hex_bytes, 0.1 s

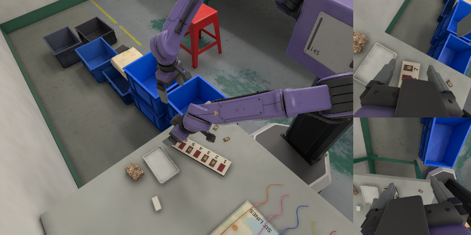R -78 648 597, 0 100 0, 57 0 82, 94. L -77 709 443, -44 85 30, 57 0 82, 86. Camera 770, -8 81 58, 100 10 0

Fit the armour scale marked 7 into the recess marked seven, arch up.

80080080080080080000882E87A73880080080000C
